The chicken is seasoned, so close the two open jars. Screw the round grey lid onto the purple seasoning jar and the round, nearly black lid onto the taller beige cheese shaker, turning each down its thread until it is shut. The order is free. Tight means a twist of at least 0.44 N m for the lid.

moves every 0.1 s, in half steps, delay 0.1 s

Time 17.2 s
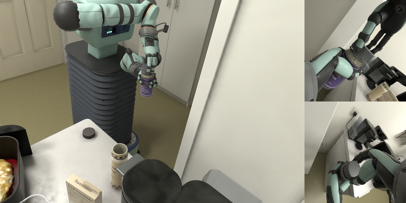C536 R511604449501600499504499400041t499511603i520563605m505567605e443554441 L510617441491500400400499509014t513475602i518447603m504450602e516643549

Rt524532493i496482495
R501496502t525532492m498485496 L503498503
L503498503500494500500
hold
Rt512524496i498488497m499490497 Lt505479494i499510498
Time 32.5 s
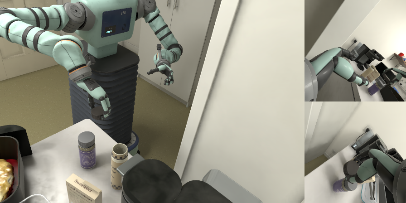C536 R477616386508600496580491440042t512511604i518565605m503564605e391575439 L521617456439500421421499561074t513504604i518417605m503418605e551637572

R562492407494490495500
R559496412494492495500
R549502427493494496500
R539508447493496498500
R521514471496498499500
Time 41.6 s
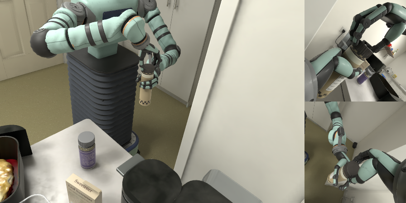C536 R510604449500600501593500536039t506512604i519563606m504564605e420580432 L504617442429501430430500571011t513472602i517448604m504449603e542636556

R501496504500600500500 L506496500498468501500
R503496503500600500500 L506496500498468501500t501486496i500509498
R503498503500600500500t508531492 L508498500500468500500t501485495m500501500e432530495
R501498504501600502500 L506498500500468500500e443518492
R501498504499600502500 L506496500500468500500t502483494i499510497m500501500e452510487
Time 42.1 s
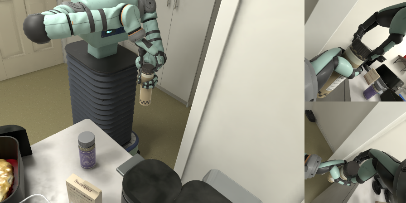C536 R511604449501600501583500444040t507512604i518564605m504565605e422568434 L506617441453500412412500547009t513471602i518449603m504451603e524646556

R501496504499600502500 L506496498500468500500e460504485
R501496504499600502500 L506496498500470500500t503482493i500511496m500501499e465498481
R501498504499600502500 L506496498500470500500e469494480
R501496504499600502500 L504496499500470500500t503481493m500501500e473492479
R499498504499594504500e575404572 L502496499500472500500e477488478
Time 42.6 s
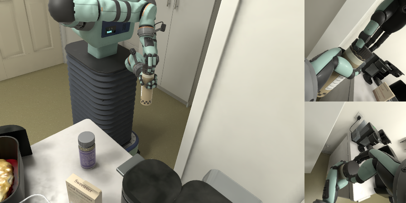C536 R511604449501600500502500400039t506513604i519564605m504565605e442550442 L509617440481500402402499519006t512470601i518451602m504452602e515646552

R499498504499578504500e566386595 L502496499499476498500e481488478
R499494504499562502500t512529493i498481495m499486496e554402599 L501492502499480498500
R499492502498544501500e540442574 L499494502500486500500e491490484
R498492501500528500500t517530493e526472545 L500494500500492500500
R498494501500514500500e514488521
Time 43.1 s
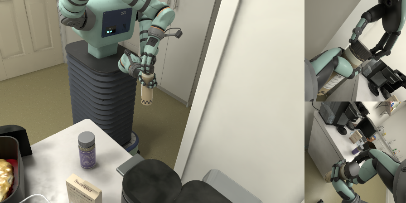C536 R511604449500600500454500411038t501513603i519563605m505566605e454530462 L510617440496500400400500504005t512469601i518451602m504452602e512644549

Rt519530493
R499496502 Lt503484495m500501499
Rt520531492 L499498502
Rt521529493i497483496 L499496504500496500500t502489497i499507498
Rt521528493i497484496m498487496 Lt500496499i500502500m500500501
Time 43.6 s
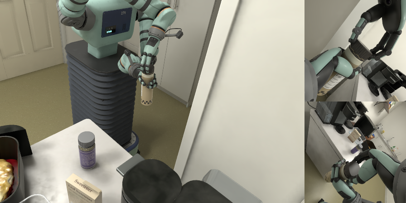C536 R511604449500600499453499412039t502513603i519563605m505565605e454529463 L510617440495500400400500505005t513469601i518451602m504453601e512644549

Rt521526494i497485497 Lt500500499i500499500m500499501
Rt519525495i498486497m499489497 L499498504t500500499i500499500m500498501
Rt511523495i499487497m500492498 Lt500500499i500500499m500497500
Rt502522495i500486497m501494498 Lt499500500i500499500m500496500
Rt499522496 Lt499506501i500494501m500490501
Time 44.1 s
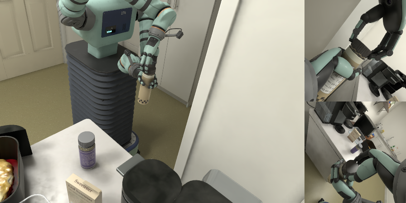C536 R511604449500600500452500412040t518512605i517565605m502562605e455529463 L510617440496500400400500504012t513473601i518446603m504450602e512644549

Rt498522496 Lt500516503i500484502m500485502
Lt500523502i500475501m500481502
Rt498522495 Lt500525501i499471499m500479501
R499496498 L500496506t500517501i499481500m500482501
R496498478500496500500t497522495 L501496516i500495500e510504505
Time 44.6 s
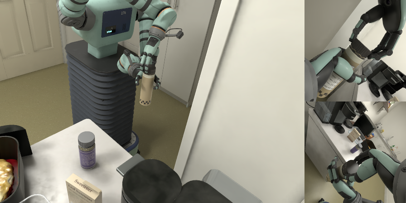C536 R511604448500600500452499412040t515511605i517565605m503563605e455529463 L510617440497500400400500503071t512501604i518413604m503422605e511644549

R492502452500488500500 L500496529i500504501e519510513
R487506420500482500500 L501496546i500505501e524516524
R480508397499478498500 L502496556e527518534
R475510388499476498500 L502498556e525516534
R475512388498474499500t500522496i500486497m501492498 L500496550e521514529
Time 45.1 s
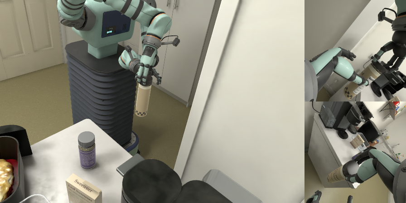C536 R507607425500600501468500405040t511512604i518565605m503564605e444538450 L511617452497500400400500503074t512504605i518417605m503418605e517648556

R475512388498474499500 L500496535e514510519
R475510388498476499500 L502498520e507504510
R477510388498476499500 L501498510e504500505
R478512390498474499500
R476512390499474498500
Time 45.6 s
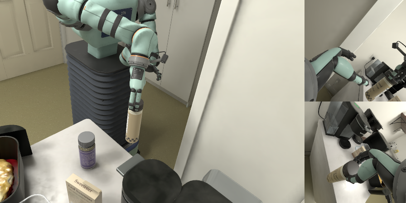C536 R501611393499600501491500400040t509511604i518564605m504564605e433551440 L511617457497500400400500503074t512504605i518417605m503418605e519650560

R476510390499474498500
R478510390498476499500
R480516396496476499500
R484532425497478497500t501522496
R490542459497484497500
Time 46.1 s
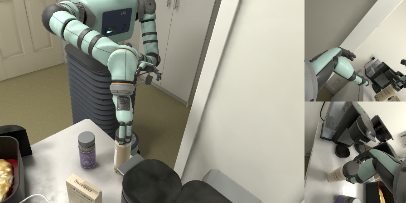C536 R495618365500600501514502401040t509511604i518564605m504564605e434565435 L511617457497500400400500503074t512504605i518417605m503418605e519650560

R497534484498490499500 L499496504
R499522498498494499500
R501512504e506506500
R500504506
hold
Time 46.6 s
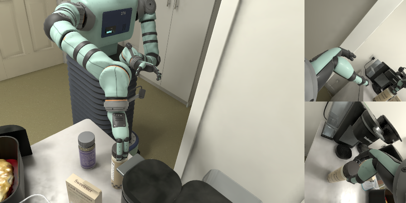C536 R494624362500600500519500402040t507511604i518564605m504564605e434568435 L511617457497500400400500503074t512504605i518417605m503418605e519650560

R501500502
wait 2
Rt503516498i500491499m500494499
Rt501505500i500497500m500498500
Rt500499500i500501500m500501500
Rt500499500i500501500m500501500
R501498504t500499500i500502500m500502500
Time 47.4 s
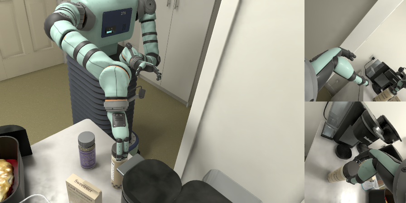C536 R494624362500600500519500402043t507509604i519565605m503565605e435569435 L511617457497500400400500503074t512504605i518417605m503418605e519650560

Rt500498500i500503500m500503500
Rt501495500i500507500m500506500
Rt503491500i499512500m500511500
Rt504488500i499514500m500514500
Rt504492500
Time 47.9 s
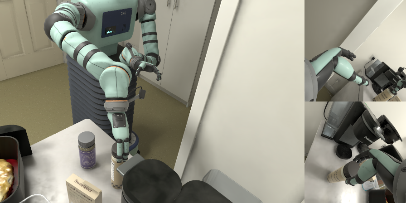C536 R495625362500600500519500402060t509502604i518575606m503574605e435569435 L511617457497500400400500503074t512504605i518417605m503418605e519650560

hold
hold
Rt501500500
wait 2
R499494504
R499480504
R499460504
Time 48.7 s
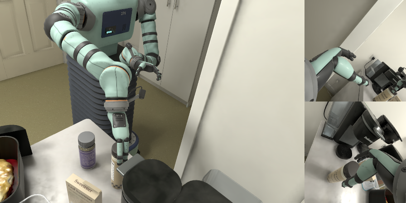C536 R495624362500600500519500402074t512496604i518582605m503582605e435568435 L511617457497500400400500503074t512504605i518417605m503418605e519650560

R495438510
R491424519
R482426539
R472438554
R469452557
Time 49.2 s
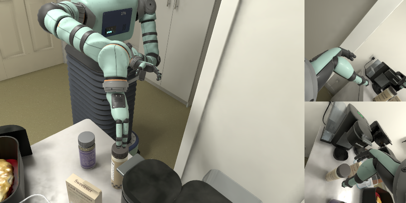C536 R492607368500600500519500402074t512496604i518582605m503582605e425558436 L511617457497500400400500503074t512504605i518417605m503418605e519650560

R472466552e455470511
R482478539
R490486524
R495492512
hold
